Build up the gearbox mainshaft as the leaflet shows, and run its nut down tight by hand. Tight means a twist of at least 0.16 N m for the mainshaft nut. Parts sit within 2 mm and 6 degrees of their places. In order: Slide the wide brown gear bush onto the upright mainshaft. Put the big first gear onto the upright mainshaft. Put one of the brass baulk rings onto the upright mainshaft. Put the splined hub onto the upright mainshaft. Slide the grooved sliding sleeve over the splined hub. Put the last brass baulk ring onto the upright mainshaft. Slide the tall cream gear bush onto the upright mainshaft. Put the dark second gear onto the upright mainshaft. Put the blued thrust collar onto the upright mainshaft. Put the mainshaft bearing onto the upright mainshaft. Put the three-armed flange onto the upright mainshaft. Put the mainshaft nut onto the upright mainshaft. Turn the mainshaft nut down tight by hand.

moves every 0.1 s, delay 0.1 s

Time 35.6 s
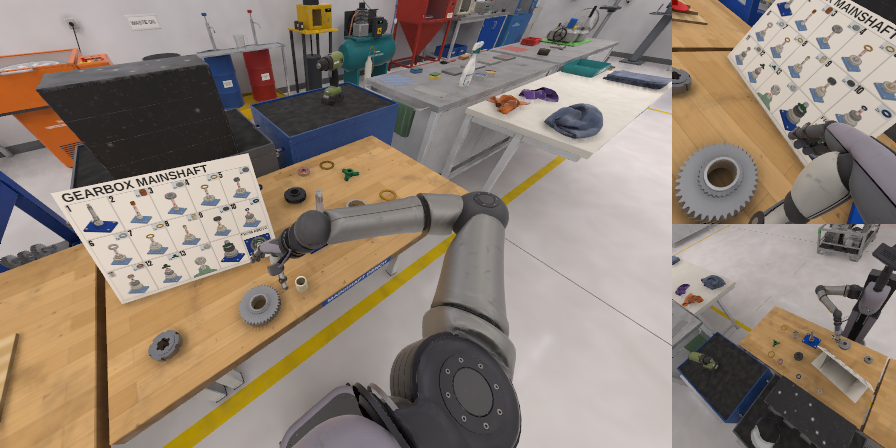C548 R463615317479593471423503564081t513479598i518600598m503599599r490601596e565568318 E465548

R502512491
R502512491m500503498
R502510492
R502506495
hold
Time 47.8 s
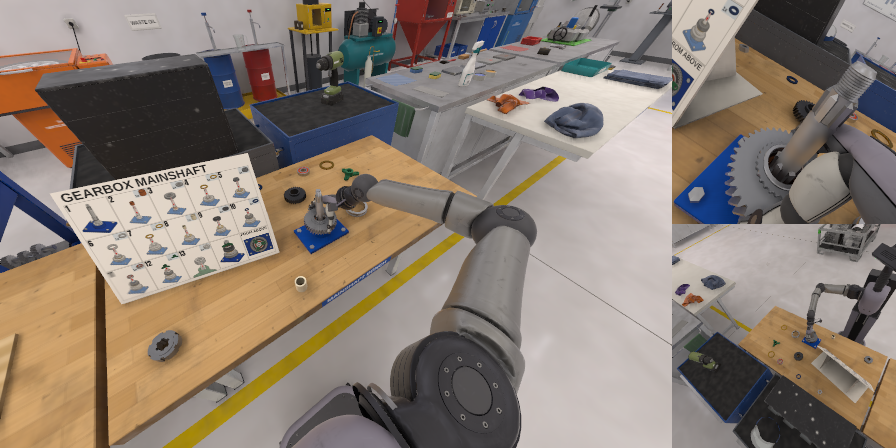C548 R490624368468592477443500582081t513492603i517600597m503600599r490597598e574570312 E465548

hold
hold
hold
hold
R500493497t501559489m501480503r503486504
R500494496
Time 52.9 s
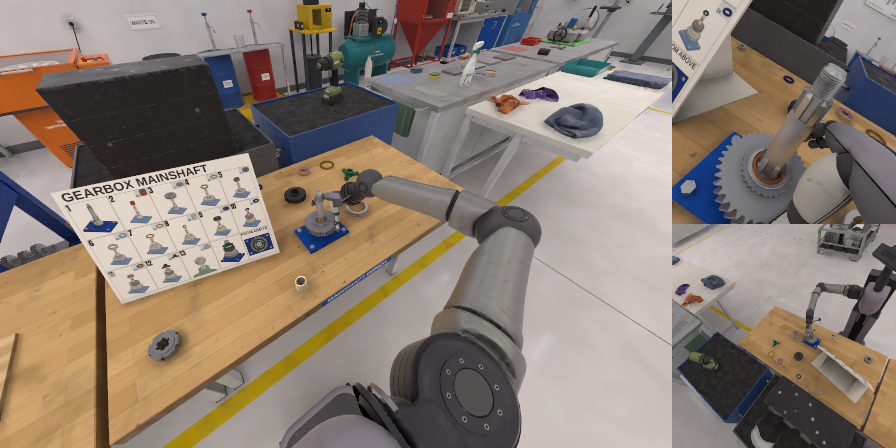C548 R494621370469592477443501582081t513472593i518605594m503606594r489607591e576569311 E465548

R525475516500506500500
R531480519500512500500t500499499i500501499m500501500r500501499
R537488521501517500500
R539495521501521500500
R540501522501522500500
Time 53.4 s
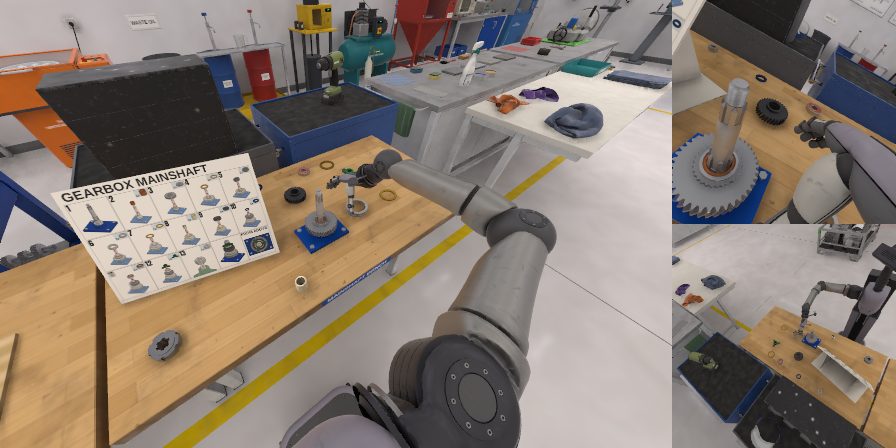C548 R508611379466592483456500590081t513472592i518606593m503607594r489608591e581569307 E465548

R540504522500523499500
R541507522500523499500
R541508522501523500500
R541509523501523500500
R541509523501523500500
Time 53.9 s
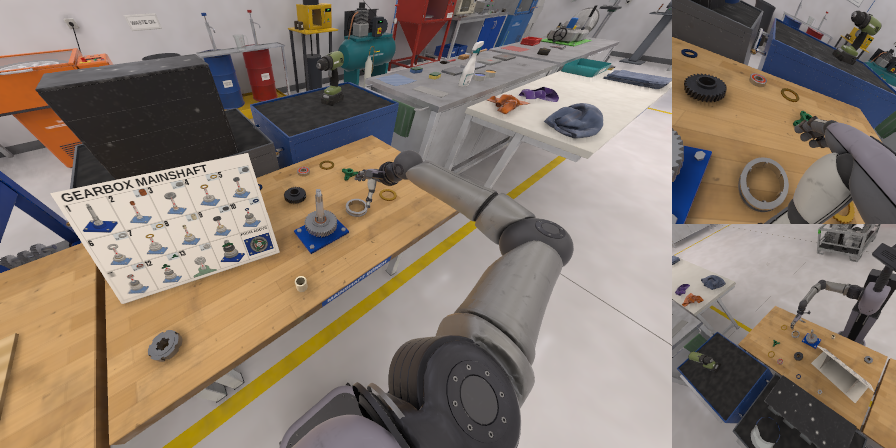C548 R526613390462592496490500599081t513472592i518606593m503607594r489608590e584570303 E465548

R541510522500523499500
R541510522501523499500
R541510522501523499500
R540510522501522500500
R539510522501519500500
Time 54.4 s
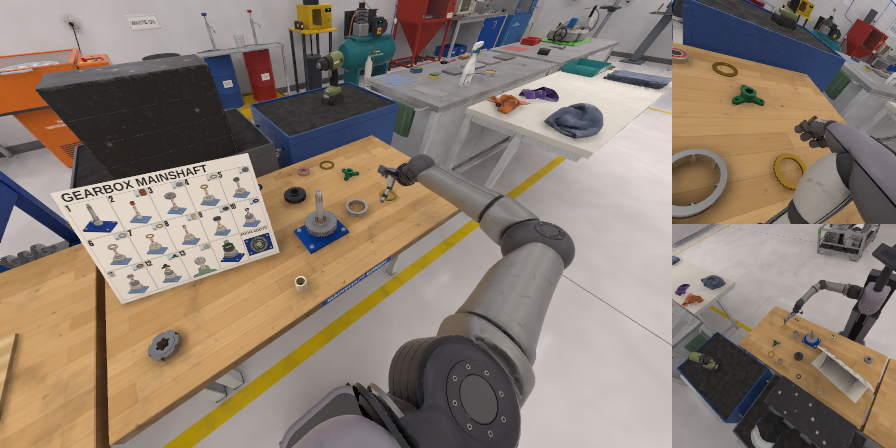C548 R545618401464593511526499597081t513472592i518606593m503607594r489608590e583570304 E465548

R537509521501515499500
R531507517500509499500
R522504513
R512502507
hold
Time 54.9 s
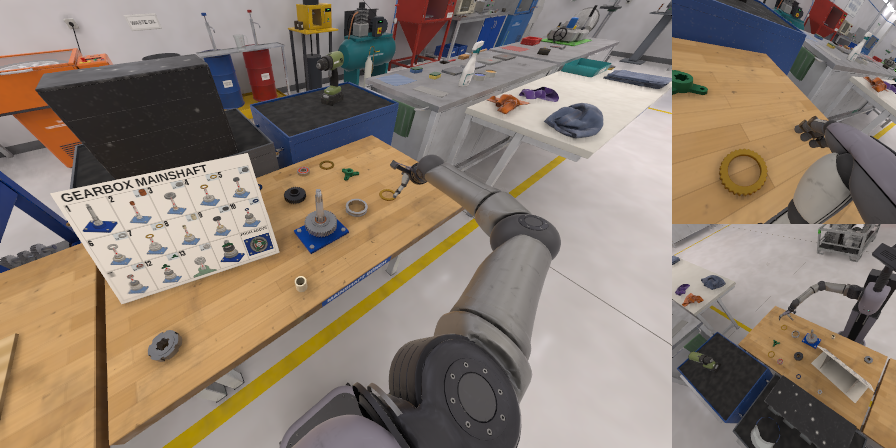C548 R559622409466593517542499591081t513472592i518606593m503607594r489608590e580570307 E465548

hold
R500499499501500500500
hold
hold
hold
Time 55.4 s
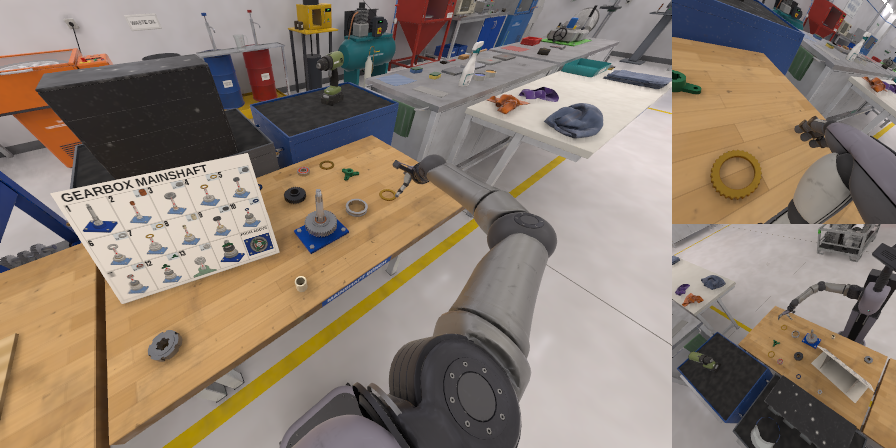C548 R560622410466592517542498591081t513472592i518606593m503607594r489608590e579570308 E465548

Rt500502501i499498502m500493502r500498501
Rt500507505i497492506m500470504r500483506
Rt500512509i496486510m501440489r500444500
Rt501515509i496485509m501440474r501432478
Rt503512507m501460468r502446463
Rt500507503
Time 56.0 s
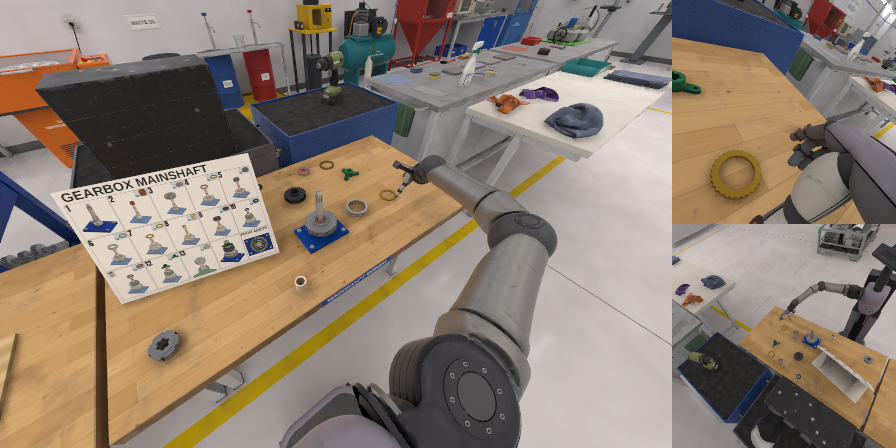C548 R560622410466592517542498591073t513484601i514593602m504545581r490546584e580570307 E465548

Rr501494484
Rm501499494r501499494
R498500500t499509501i500496501r501500495
R494503504t499515502i500488502
R490506508499500501500t500514501i500488501m500499499
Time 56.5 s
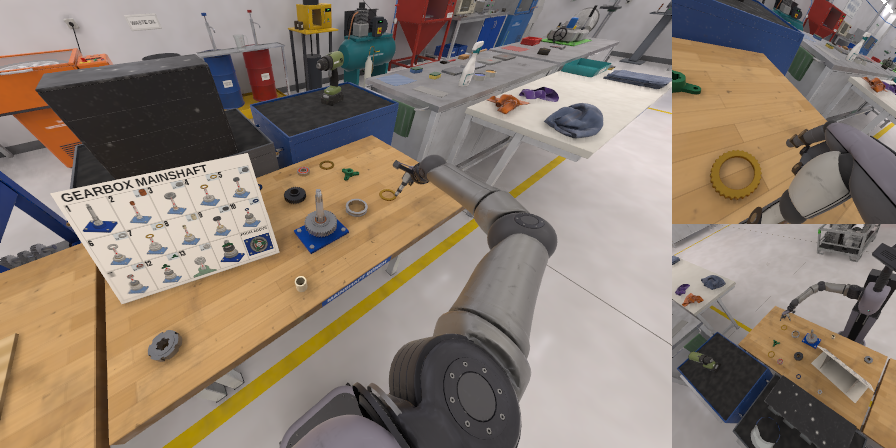C548 R560622410466592517542498591060t513491604i513588604m505537563r492534558e579570308 E465548

R488509511t500505500i500491500
R487511512t500503500
R488513512t500507500i500501500r500500499
R489515510500501500500t500502500i500500499e481508512
R491516508500501501500t500506500i500495500e484510509
